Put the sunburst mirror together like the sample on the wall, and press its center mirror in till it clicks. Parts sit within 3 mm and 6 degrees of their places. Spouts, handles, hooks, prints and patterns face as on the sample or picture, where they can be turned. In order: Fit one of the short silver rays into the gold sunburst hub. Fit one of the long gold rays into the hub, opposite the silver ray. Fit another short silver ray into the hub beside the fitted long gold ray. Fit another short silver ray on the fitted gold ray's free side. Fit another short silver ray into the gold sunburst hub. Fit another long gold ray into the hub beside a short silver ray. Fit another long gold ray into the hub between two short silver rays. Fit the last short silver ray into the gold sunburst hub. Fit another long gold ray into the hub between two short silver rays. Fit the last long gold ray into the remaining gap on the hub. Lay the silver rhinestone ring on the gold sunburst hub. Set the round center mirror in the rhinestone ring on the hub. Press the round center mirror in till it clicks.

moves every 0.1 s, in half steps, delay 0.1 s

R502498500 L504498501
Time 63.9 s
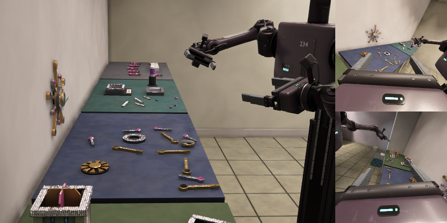C515 R534555652501507400408461496110e617525729 L557550496439507579576477560110e669551482

R502494500 L504494501
R502482500e498482501 L501482502e498482500
R501466502e498464501 L501464502e498464500
R501454502e498458500 L504452501e498456500
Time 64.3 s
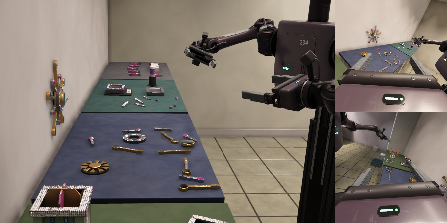C515 R534552652501507400408461496110e618524729 L557547496439507579576477560110e669549482

R504450501e500460500 L504450501e498458500
R504454501e500462500 L504454501e498460500
R502458500e498462501 L501458502e498460500
R502458500e498462501 L501460502e498462500
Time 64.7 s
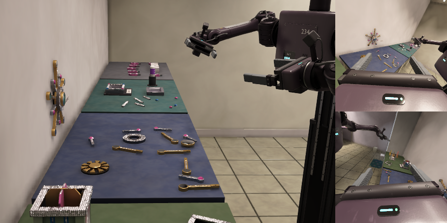C515 R534542652501507400408461496110e618515729 L557536496439507579576477560110e669540482

R502462500e496462501 L502464500e498462500
R501476502e491460502 L504474501e500464500
hold
R502498500
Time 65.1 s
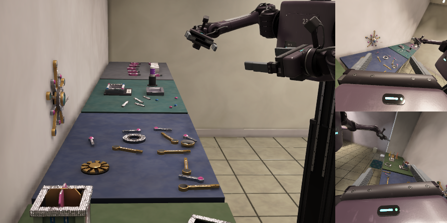C515 R534535652501507400408461496110e618506729 L557530496439507579576477560110e669531482

hold
hold
hold
B501500499
B503499492
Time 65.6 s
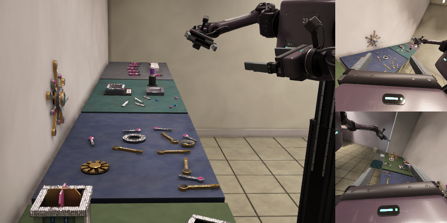C515 R534535652501507400408461496110e617505729 L557530496439507579576477560110e669531482

B507497481
B512495469
B517493458
B521492448
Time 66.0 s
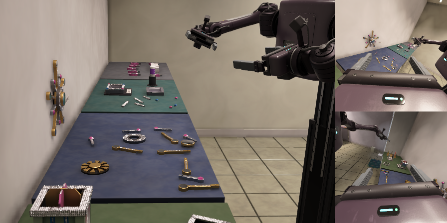C515 R534535657496507400408461501110e620506730 L549530500444507582579477556110e659531480

B524490440
B526489434
B528488429
B529487426
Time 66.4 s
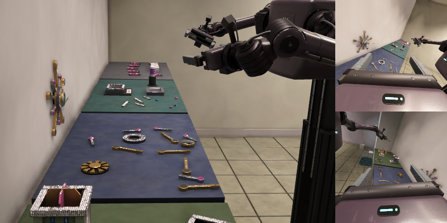C515 R532535677478507403410461518110e631506732 L518530519460507591588477541110e624531480

B529487425
B529487426
B528488429
B526489434
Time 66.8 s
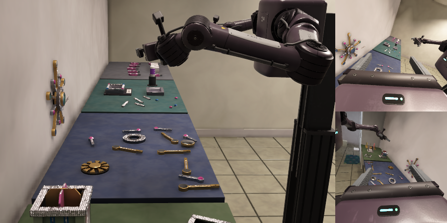C515 R536535702456507410416461538110e645505732 L486530552482507598595477519110e580531489

B524490440
B521491448
B517493456
B512495467
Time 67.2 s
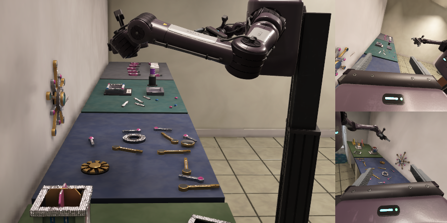C515 R543535721440507420425461553110e657505730 L466530583501507600597477501110e546531503

L505498497 B508497479
B504499491
hold
hold
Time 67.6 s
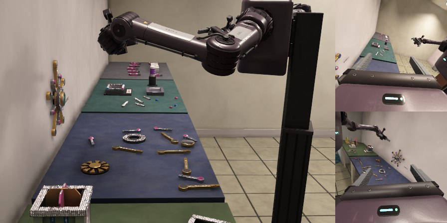C515 R547535728434507425429461558110e661505729 L460530596508507599597477494110e534531510

hold
hold
hold
hold
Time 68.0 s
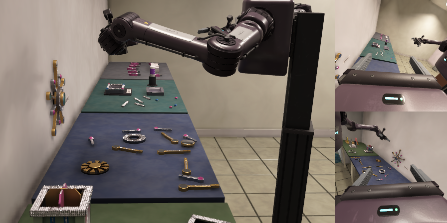C515 R547535727435507425429461558110e661505729 L460530595508507599597477494110e535531510

hold
hold
L503510505498494501460
L502522515493488502460
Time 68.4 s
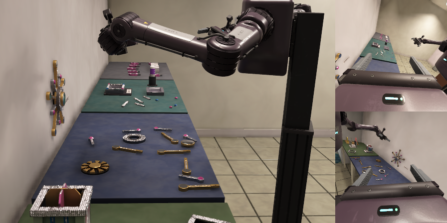C515 R547535727435507425429461558110e661505729 L460530596507507599597477495110e534531510

L501538527489480501460
L499550535485472502500
L500556539483470504500
L501558537481468501460
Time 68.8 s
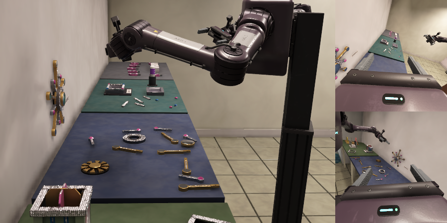C515 R547535727435507425429461558110e661505729 L460540602490517598597479514091e540537509

L499560537482466499460
L499558537482468499460
L499558535482468498500
L500558533483468496500
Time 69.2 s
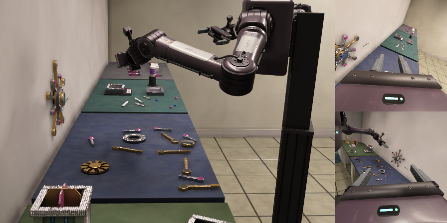C515 R547535727435507425429461558110e661505729 L459553611467530589590483540034e546544510

L500558533483468496500e498528516
L498558531483466496500e492534523
L500558531483466494500
L502556532484468492500
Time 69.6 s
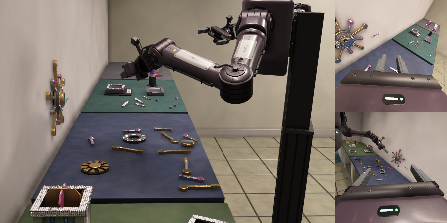C515 R547535727435507425429461558110e661505729 L459567619447543573576486563030e546550513

L503556530484468490500
L501556529486466490500
L503556530486466488500
L505556528486468488500
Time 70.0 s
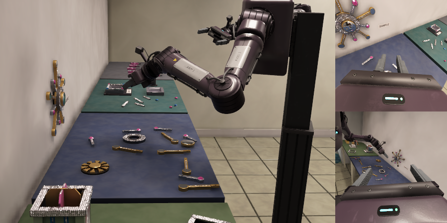C515 R547535727435507425429461558110e661505729 L459579626435555553557489581030e542560522

L503556528489468487500
L505556528489468487500
L505554528489468487500
L508554527489466485500
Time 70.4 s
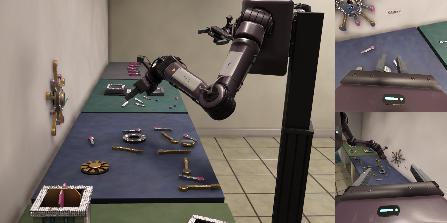C515 R547535728435507425429461558110e661505729 L460592634431566531534492594030e537569536

L508554527492466483500
L507554529494468484500
L509554529494468484500
L509552529496468484500
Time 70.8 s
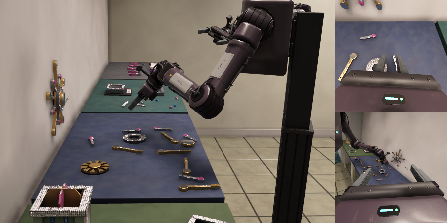C515 R547535728435507425429461558110e661505729 L461605641435575509509496600030e530573550

L509552529498468485500
L511554530498468483500
L511558530498470483500
L510560525500472485500
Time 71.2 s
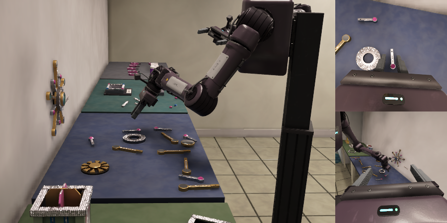C515 R547535728435507425429461558110e661505729 L463617648445583492483499599030e528575567

L507552514500482492500
L501538502
L501518496
L501504496
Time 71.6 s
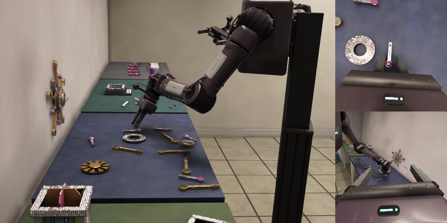C515 R547535728435507425429461558110e661505729 L464628651451586485473501596030e528576576

hold
hold
hold
hold
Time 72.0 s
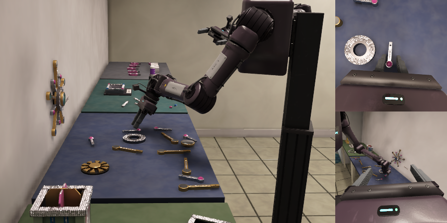C515 R547535728435507425429461558110e661505729 L464628651451586486473500596030e528576576

L503498497
L503496495
hold
hold
hold
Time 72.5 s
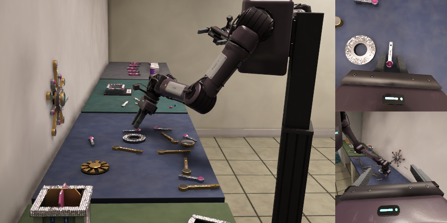C515 R547535727435507425429461558110e661505729 L464628651451586486473500596030e528576575

L495510495
L490522489
L488524489
L490520491502498500470
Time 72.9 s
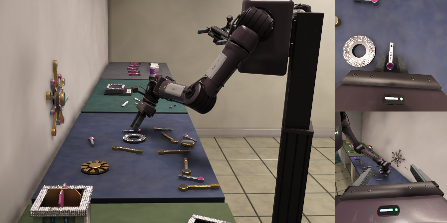C515 R547535728435507425429461558110e661505729 L462631649451586486473501596030e528576575

L494514492
L499506496
L499504496
hold
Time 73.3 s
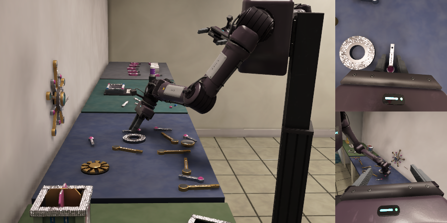C515 R547535728435507425429461558110e661505729 L461633649451586486472500596026e527576575

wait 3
L500504498
hold
hold
L500484498
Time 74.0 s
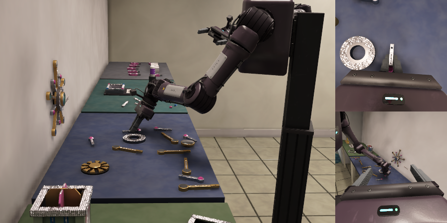C515 R547535728435507425429461558110e661505729 L461633649451586486472500596010e527576575

L502462492
L500444469500496500500
L498440444500494500500
L494458418500492500500
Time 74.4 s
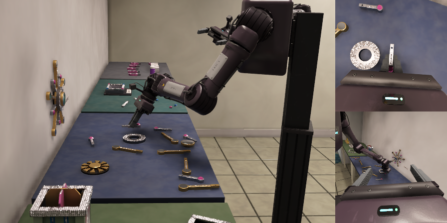C515 R547535728435507425429461558110e661505729 L461624644451586485471500596010e528576572

L491482399500488500500
L488496392500488500500
L488500392500488500500
L490500392498488500500
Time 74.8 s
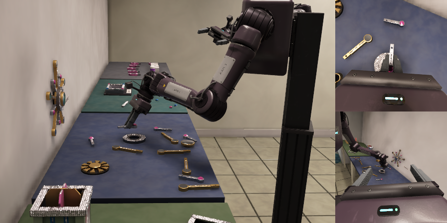C515 R547535727435507425429461558110e661505729 L458620622453586482463499593010e534578560

L492500393498488501500
L490498394500488502500
L490498392500488500500
L490500392500486500500
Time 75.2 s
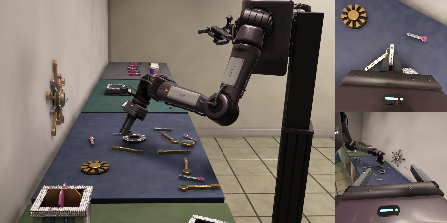C515 R547535728435507425429461558110e661505729 L456620599454586477455500589010e543579548

L490500392500486500500
L490500394500488500500
L491504397500488500500e536504487
L491518407500490500500e530502489
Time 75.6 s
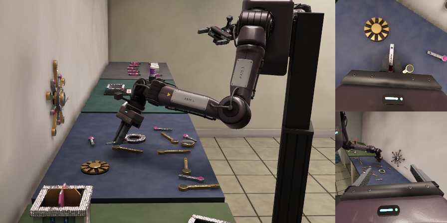C515 R547535728435507425429461558110e661505729 L453621575457586473446499584010e552579543

L493534422500492500500e518498486
L497538454498494501500e506494485
L500532484e499494489
L502518499500500500500e495496495
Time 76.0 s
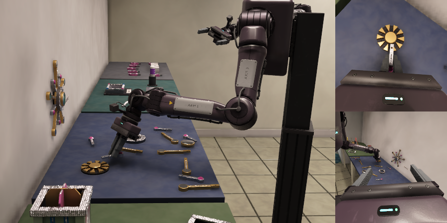C515 R547535727435507425429461558110e661506729 L452628562458586470442500581010e557579540

Le498500500
hold
hold
hold
hold
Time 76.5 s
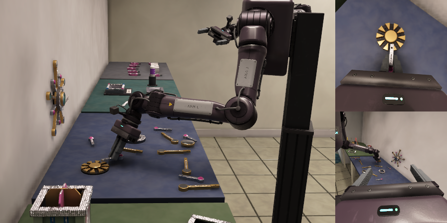C515 R547535727435507425429461558110e661506729 L452629562458586470442500581010e557579540

L500500500
hold
hold
L502500499
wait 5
L499498489
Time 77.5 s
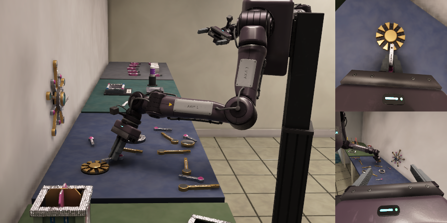C515 R547535727435507425429461558110e661506729 L452630562458586470442500581010e557579540

L498498483500498500500
L499500487
hold
hold
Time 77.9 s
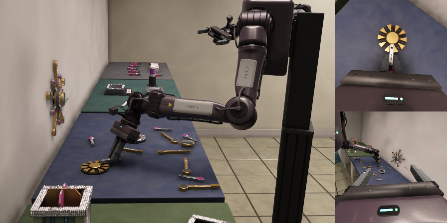C515 R547535727435507425429461558110e661506729 L452630560459586470441500581010e557579540

hold
L500504498
L500510498
L500514498
L500516498
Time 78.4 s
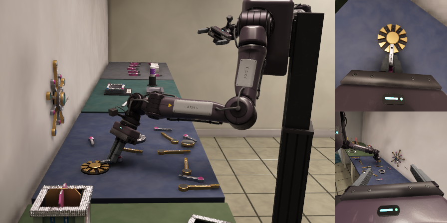C515 R547535727435507425429461558110e661506729 L451631560459586470441500581010e557579540

L502510499
hold
hold
hold
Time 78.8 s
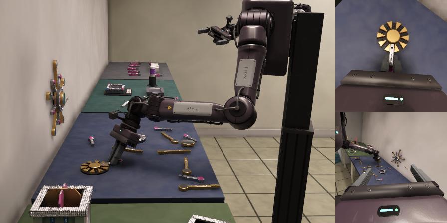C515 R547535727435507425429461558110e661506729 L452633560459586470441500581010e556578539

L500500498500500500520
hold
hold
hold
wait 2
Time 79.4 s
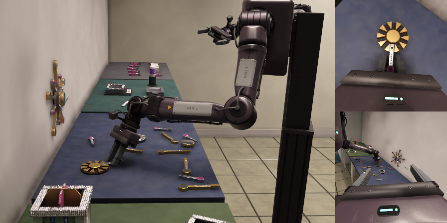C515 R547535727435507425429461558110e661506729 L451633560459586470441500581030e556578539

hold
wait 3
L502482499
L506462501
L528450513500508500500
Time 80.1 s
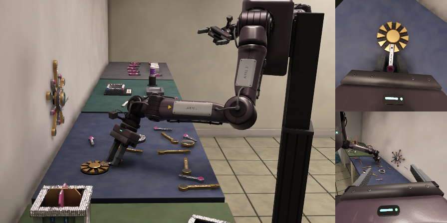C515 R547535727435507425429461558110e661506729 L452632560459586470441500581030e556579539

L553448528500514500500
L575464540500520498500
L589486547500524498500
L594498551502524499500
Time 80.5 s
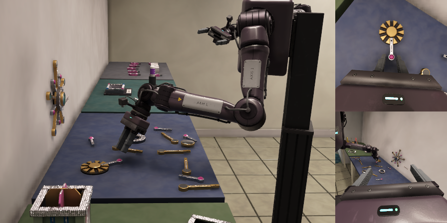C515 R547535727435507425429461558110e661506729 L462622566456586474449500586030e566579539

L592502550502526499500
L592502550500526498500
L592500550500524498500
L592502552501524496500
